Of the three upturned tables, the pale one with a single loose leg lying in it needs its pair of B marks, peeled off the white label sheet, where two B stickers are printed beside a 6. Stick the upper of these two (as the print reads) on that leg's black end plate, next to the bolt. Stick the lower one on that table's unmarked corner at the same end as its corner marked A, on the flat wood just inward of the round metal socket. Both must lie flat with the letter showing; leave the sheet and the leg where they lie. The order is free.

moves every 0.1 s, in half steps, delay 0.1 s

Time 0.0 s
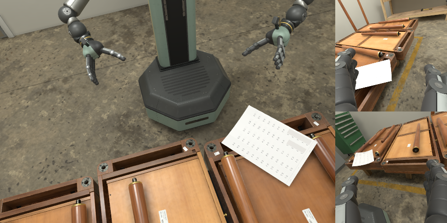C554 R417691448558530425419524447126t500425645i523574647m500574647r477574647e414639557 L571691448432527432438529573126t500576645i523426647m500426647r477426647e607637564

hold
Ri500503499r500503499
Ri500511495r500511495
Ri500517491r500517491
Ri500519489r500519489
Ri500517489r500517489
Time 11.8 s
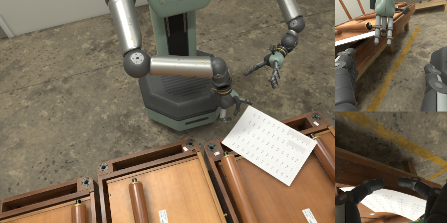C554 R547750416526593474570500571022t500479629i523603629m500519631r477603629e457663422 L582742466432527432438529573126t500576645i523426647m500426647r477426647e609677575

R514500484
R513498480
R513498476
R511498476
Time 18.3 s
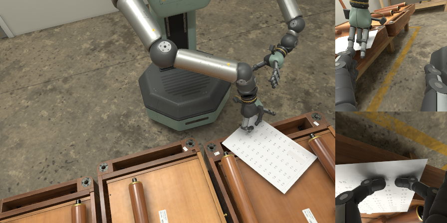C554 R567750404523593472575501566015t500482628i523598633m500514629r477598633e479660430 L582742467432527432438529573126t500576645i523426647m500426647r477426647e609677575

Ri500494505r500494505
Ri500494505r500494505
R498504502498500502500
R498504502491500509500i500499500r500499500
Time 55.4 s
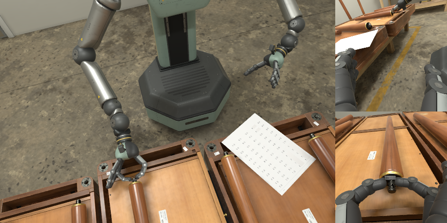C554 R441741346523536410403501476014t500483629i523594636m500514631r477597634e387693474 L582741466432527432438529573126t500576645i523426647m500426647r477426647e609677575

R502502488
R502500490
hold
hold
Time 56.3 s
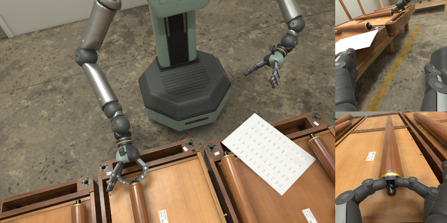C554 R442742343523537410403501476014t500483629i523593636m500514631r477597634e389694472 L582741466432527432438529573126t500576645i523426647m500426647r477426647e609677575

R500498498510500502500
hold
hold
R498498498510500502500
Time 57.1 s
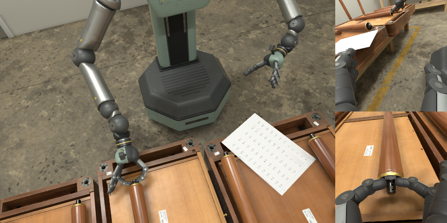C554 R442742343522550416403502476014t500483629i523592638m500514631r477592638e388691469 L582741466432527432438529573126t500576645i523426647m500426647r477426647e609677575

hold
Rt500501500m500498499r500502498
Rt500500501m500499500r500501500
Rt500499500m500501500
hold
Rt500498500m500502500r500501500
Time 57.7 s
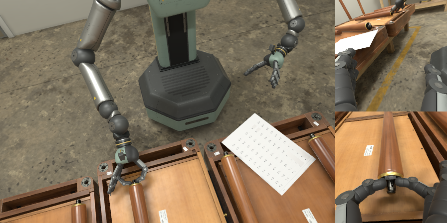C554 R442742343522550416403502476014t500483629i523592638m500514631r477591638e388691469 L582741466432527432438529573126t500576645i523426647m500426647r477426647e609677575

Rt500497500m500503500
Rt500496500m500504500
hold
Rt500497501m500503501
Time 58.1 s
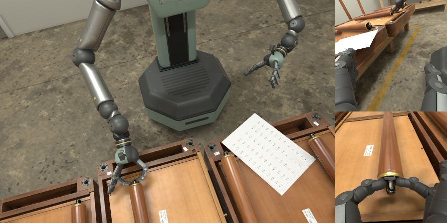C554 R442742343522550416403502476019t500480628i523592638m500517630r477591639e388691468 L582741466432527432438529573126t500576645i523426647m500426647r477426647e609677575

Rt500497501
Rm500502501
hold
hold
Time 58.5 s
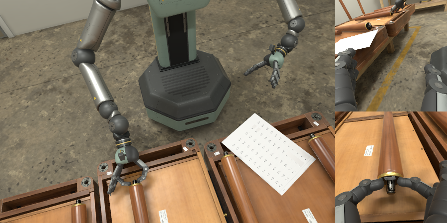C554 R442742342522550416403502476023t500478629i523592638m500519631r477590639e388692468 L582741466432527432438529573126t500576645i523426647m500426647r477426647e609677575

hold
R499498504t500500501
R499496508t500501500m500499500
Rt500502500i500504497m500499500r500505496
R499498504i500507494r500509493
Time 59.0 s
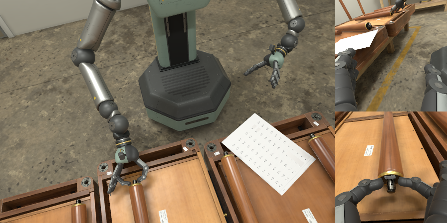C554 R442742343522550416403502476024t500478629i523592638m500519631r477590639e387691469 L582741466432527432438529573126t500576645i523426647m500426647r477426647e609677575

Rt500502500i500509493
Ri500507494r500506495
Ri500506496m500498500r500507493
Rt500504500m500495500
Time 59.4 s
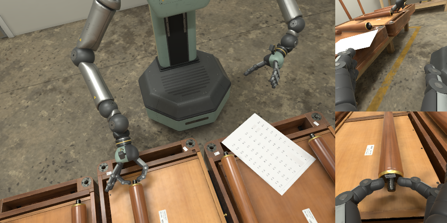C554 R442742344522550416403502476021t500480629i523600631m500518631r477596635e387691469 L582741466432527432438529573126t500576645i523426647m500426647r477426647e609677575

R500496502t500505500m500495500
R500494502m500495500
Rt500504500m500495500
Rt500503500m500496500
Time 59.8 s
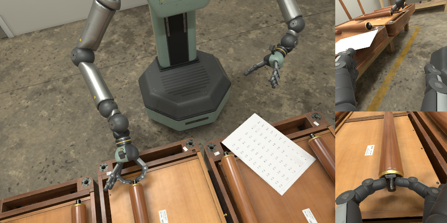C554 R442741344522550416403502476012t500484629i523603629m500513631r477598633e387691469 L582741466432527432438529573126t500576645i523426647m500426647r477426647e609677575

Rt500504500
Rt500504500
Rt500501499i500499501m500496498r500504496
R500498498t500502500i500500501m500499500r500505496
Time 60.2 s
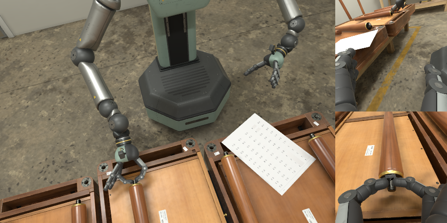C554 R442741344522550416403502476005t500487630i523603629m500510631r477598633e387691469 L582741466432527432438529573126t500576645i523426647m500426647r477426647e609677575

R501498494
R503498492t500501500r500503498
R501500494m500501500r500503497
R501500496i500501499
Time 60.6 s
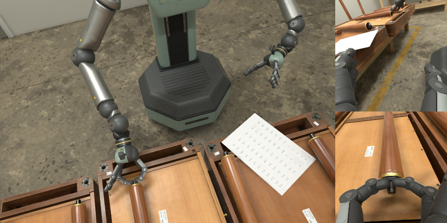C554 R442741343522550416403502476002t500489629i523602630m500509631r477601631e388691468 L582741466432527432438529573126t500576645i523426647m500426647r477426647e609677575

R501498494
hold
hold
R500498498
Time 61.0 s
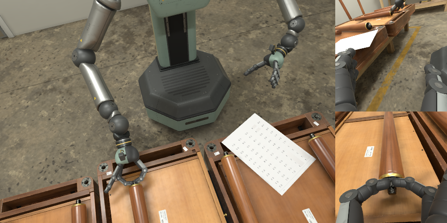C554 R442741342522550416403502476002t500489628i523601630m500509630r477603629e388692468 L582741466432527432438529573126t500576645i523426647m500426647r477426647e609677575

Rm500501501
Rt500497502m500503501
R498498502t500492502m500508501e495494497
R497498508t500487502m500513501
R496494517t500483501m500513500
R494490527t500486500m500511500
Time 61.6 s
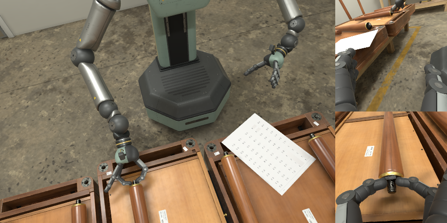C554 R442741344522550416403502476023t500479630i523601630m500520631r477603629e387691469 L582742466432527432438529573126t500576645i523426647m500426647r477426647e609676575

R490478544t500489499m500510499
R486466559t500490502m500510501
R484452559t500493501
R488446554e450458528
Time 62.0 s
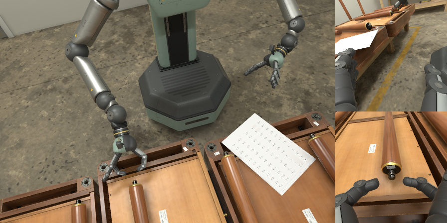C554 R439734355522550416403502476046t500467630i523601630m500531631r477603629e378686477 L582741466432527432438529573126t500576645i523426647m500426647r477426647e609676575

R490448542e456458519
R492458529e470468513
R495468521e481476507
R496478513
